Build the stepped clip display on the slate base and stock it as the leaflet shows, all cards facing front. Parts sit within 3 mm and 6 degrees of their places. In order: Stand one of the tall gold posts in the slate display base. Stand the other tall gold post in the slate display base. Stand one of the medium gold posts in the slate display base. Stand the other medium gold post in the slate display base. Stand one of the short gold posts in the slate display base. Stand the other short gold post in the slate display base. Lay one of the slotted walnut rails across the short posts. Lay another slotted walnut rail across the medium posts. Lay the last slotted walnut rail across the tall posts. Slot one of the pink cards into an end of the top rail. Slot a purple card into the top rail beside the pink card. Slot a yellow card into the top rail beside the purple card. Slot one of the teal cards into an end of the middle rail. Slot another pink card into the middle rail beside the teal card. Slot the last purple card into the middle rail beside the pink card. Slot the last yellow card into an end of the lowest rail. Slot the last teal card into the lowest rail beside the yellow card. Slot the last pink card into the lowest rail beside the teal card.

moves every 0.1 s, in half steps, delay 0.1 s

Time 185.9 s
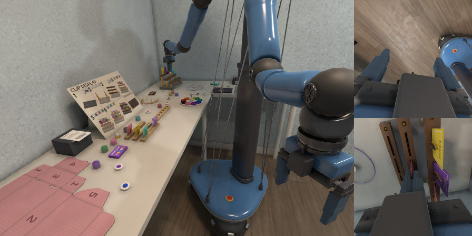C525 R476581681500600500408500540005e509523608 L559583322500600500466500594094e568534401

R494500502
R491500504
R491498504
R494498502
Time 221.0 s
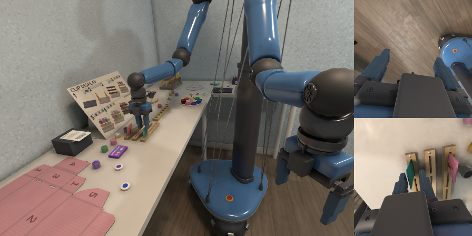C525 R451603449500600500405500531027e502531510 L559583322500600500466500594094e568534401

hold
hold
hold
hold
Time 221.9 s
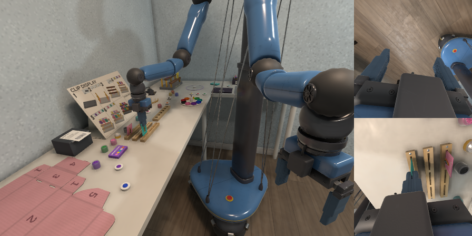C525 R451596450500600500405500531001e503532511 L559583322500600500466500594094e568534401

R515444584
R515456595
R515466599499502503500
R513472600495502508500
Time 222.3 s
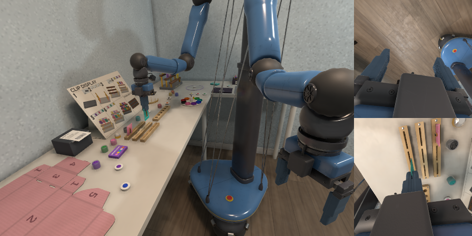C525 R454583466500600499405500532001e509540523 L559583322500600500466500594094e568534401

R513480600494502511500
R516486601494500511500
R516492603
R515496606501502502500
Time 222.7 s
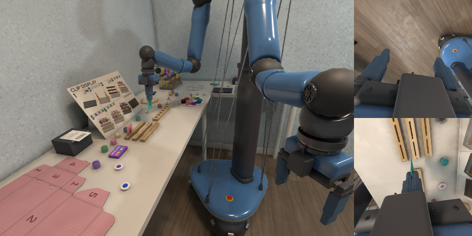C525 R457578488492600494406495533001e520546539 L559583322500600500466500594094e568534401

R515500606503502501500
R517502605504502500500
R517502605505502502500
R517500605505502502500
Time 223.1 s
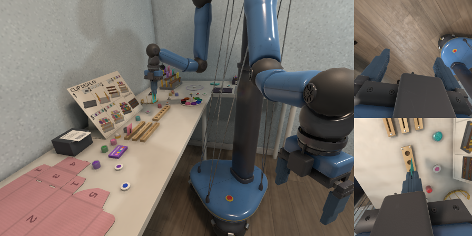C525 R460578511491599494406493534001e532548549 L559583322500600500466500594094e568534401

R517500605504502500500
R515500606504502500500
R515502606506502500500
R515502606506502500500
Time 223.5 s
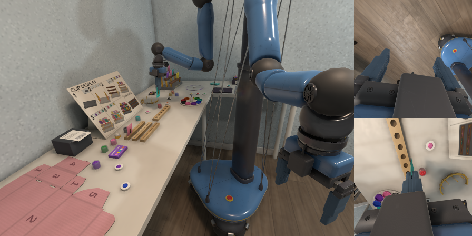C525 R464578534490599497407492535001e542548552 L559583322500600500466500594094e568534401

R516500608507502502500
R518500607
R517500605506500500500
R515500606507502497500
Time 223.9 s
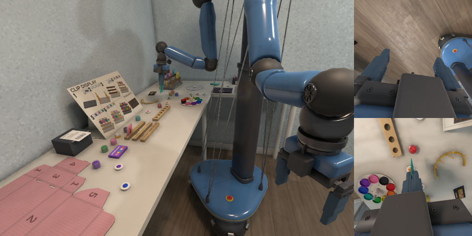C525 R467578557489599500407490536001e548548550 L559583322500600500466500594094e568534401

R516502608
R516502608506502498500
R518500607
R518500607506502498500
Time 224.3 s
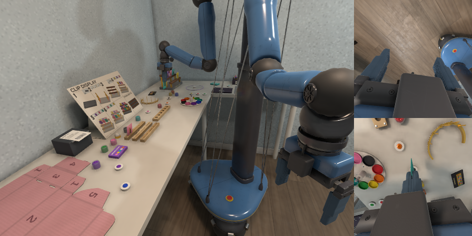C525 R471578580490599503407490536001e544548547 L559583322500600500466500594094e568534401

R518500607506502498500
R516500608506502498500
R516500608
R516500608503500497500
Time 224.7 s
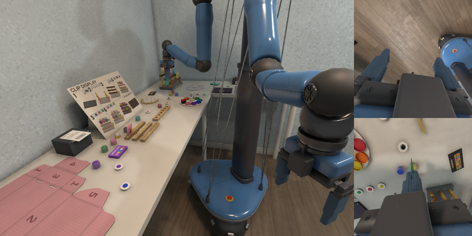C525 R474578603491599506408490537001e536549551 L559583322500600500466500594094e568534401

R516500608505502496500
R518500607503502497500
R520500606498502494500
R519500604493502492500
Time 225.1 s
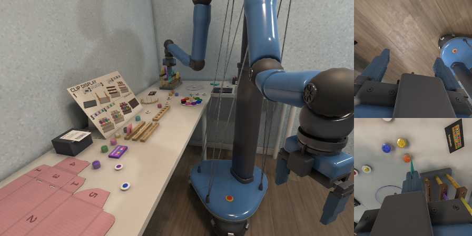C525 R478578626493600507408491538001e527547562 L559583322500600500466500594094e568534401

R518504602490500491500
R518506602491500493500
R516508603496502495500
R516510603
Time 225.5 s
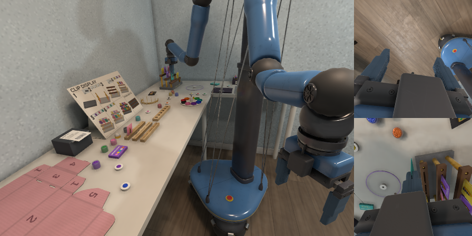C525 R482579649499600500408499539001e519542581 L559583322500600500466500594094e568534401

R517510599
R515512593
R510516571501502502500
R507518545
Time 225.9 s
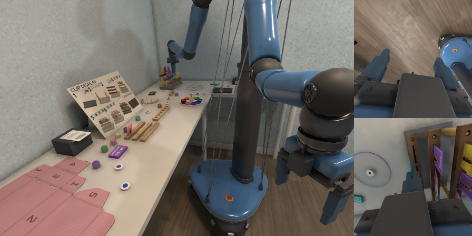C525 R485582670500600499408500539001e516533598 L559583322500600500466500594094e568534401

R503512520
R500504504502500499500
hold
hold
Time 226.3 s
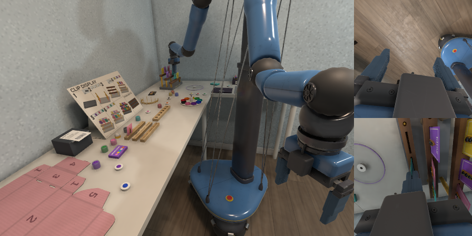C525 R486585676500600499408500540001e516530602 L559583322500600500466500594094e568534401

hold
hold
R500502500
R500506500
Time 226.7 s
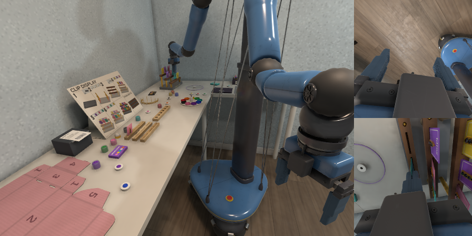C525 R486584676500600500408500540001e516530602 L559583322500600500466500594094e568534401

R500510500
R501510502
R501510502
R500510500
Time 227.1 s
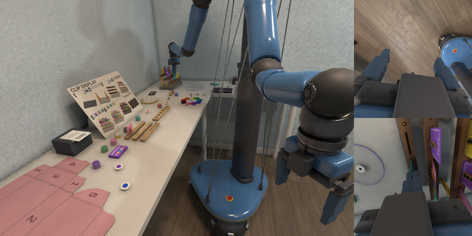C525 R486586676500600500408500540001e516530602 L559583322500600500466500594094e568534401

R500512500
R500512500500500500510
R500506500500500500507
hold
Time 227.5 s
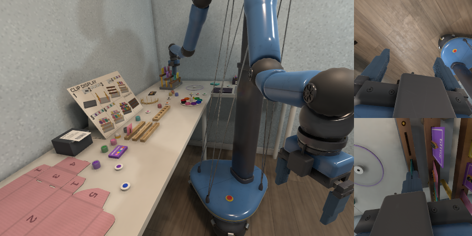C525 R486589676500600500408500540001e516530602 L559583322500600500466500594094e568534401

R500500500
hold
hold
hold
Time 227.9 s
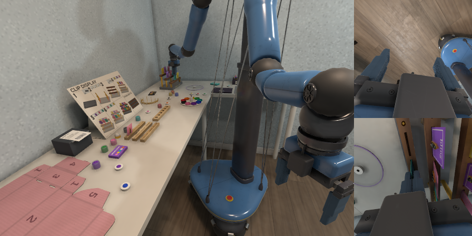C525 R486589676500600500408500540005e516530602 L559583322500600500466500594094e568534401

hold
R494500502
R491500504
R491500504
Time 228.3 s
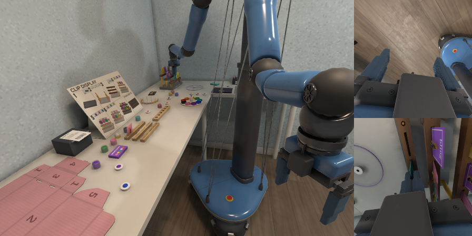C525 R486589677500600500408500540005e515530603 L559583322500600500466500594094e568534401

R494500502
hold
hold
R504498499
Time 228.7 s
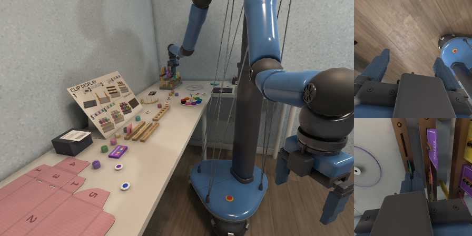C525 R484589677500600500408500540005e515529603 L559583322500600500466500594094e568534401

R507500497
R509500496
R507500497
R506500498
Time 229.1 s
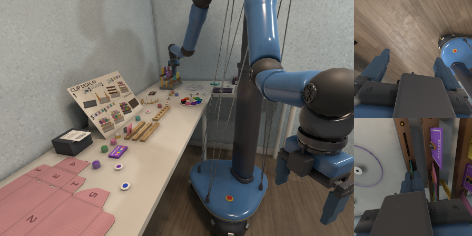C525 R486589677500600500408500540005e515530603 L559583322500600500466500594094e568534401

hold
R502498499
R500494500500500500515
R499470496
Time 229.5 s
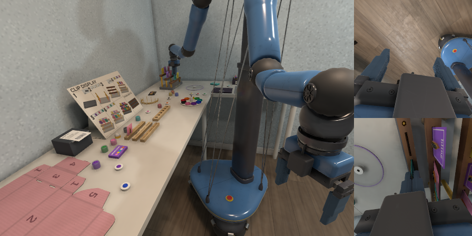C525 R487589676500600500408500540005e516530602 L559583322500600500466500594094e568534401

R496446484
R488460451
R478486414500498500500
R474502399
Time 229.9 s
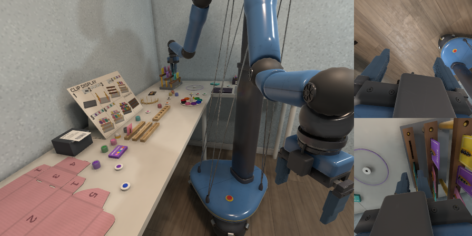C525 R485581669500600500408500540020e516533598 L559583322500600500466500594094e568534401

R472506395
R473508397
R474508399498498501500
R474508399
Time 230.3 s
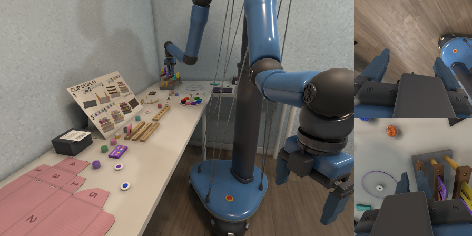C525 R479582646500600501408500539020e518542581 L559583322500600500466500594094e568534401

R473508397
R473508397
R473508397500498500503
R473506397
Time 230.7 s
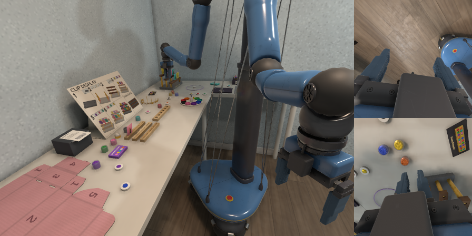C525 R473584623500600501408499539020e523546567 L559583322500600500466500594094e568534401

R474506399498498501500
R474508399
R474508399
R472506399
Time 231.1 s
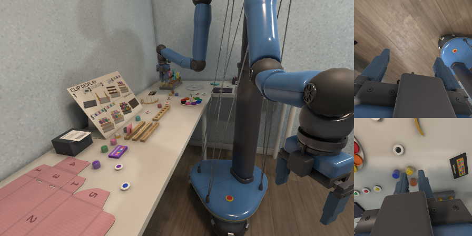C525 R467585600500600501407500537023e529548556 L559583322500600500466500594094e568534401

R472506399498498501500
R472508399
R471508398
R471506398498498501500
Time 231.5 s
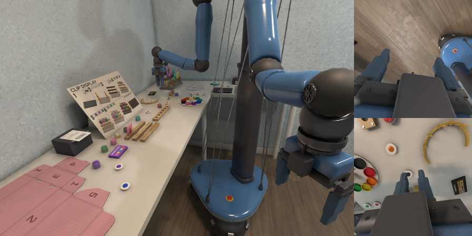C525 R461587578500600501407500537023e534548552 L559583322500600500466500594094e568534401

R471506398
R472508399
R471506398500498500503
R471506398
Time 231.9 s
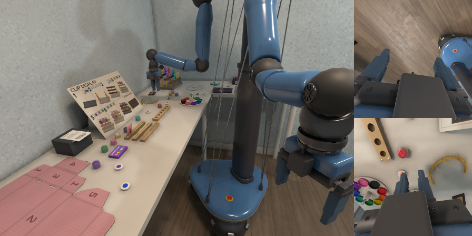C525 R456588555500600501407500536023e534548551 L559583322500600500466500594094e568534401

R471508398
R469506398
R469506398497498499500
R471506398
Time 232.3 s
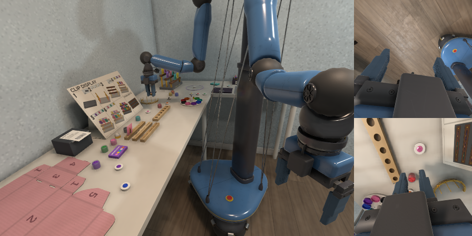C525 R450590532500600501406499535026e527548549 L559583322500600500466500594094e568534401

R470506396
R470506396
R469506396498498501500
R471504398
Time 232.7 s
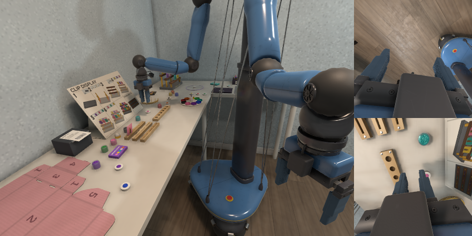C525 R444591510501600501406500534026e517546543 L559583322500600500466500594094e568534401

R471504398
R471506398
R471506398498498501500
R471504398
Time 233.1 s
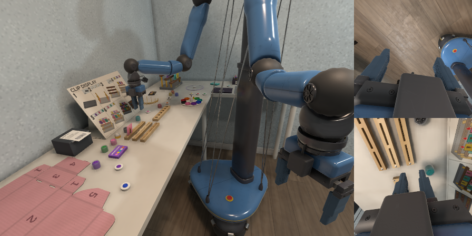C525 R438593487500600501406500533026e506541532 L559583322500600500466500594094e568534401

R472504399
R473504401
R475506407498498501500
R480510431
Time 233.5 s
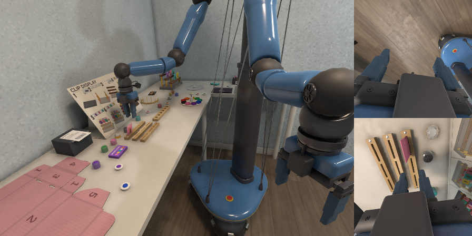C525 R432594465500600501405500532026e495531517 L559583322500600500466500594094e568534401

R485514456
R492510479
hold
hold
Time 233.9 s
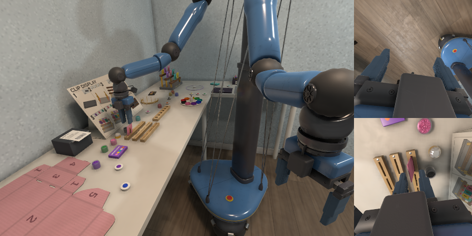C525 R430597456500600500405500532026e488522508 L559583322500600500466500594094e568534401

hold
R500512500
R500526500
R500528500
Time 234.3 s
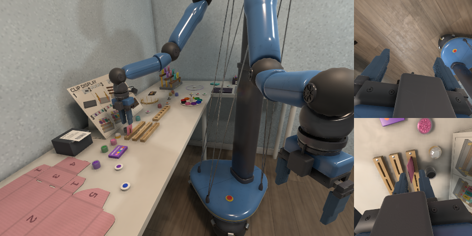C525 R430599456500600500405500532026e488522508 L559583322500600500466500594094e568534401

R500522500
R501512502
hold
hold
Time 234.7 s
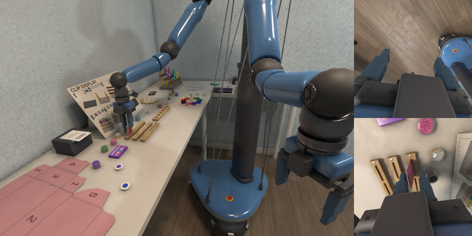C525 R430603456500600500405500532026e487521507 L559583322500600500466500594094e568534401

R500500500501500502474
hold
hold
hold
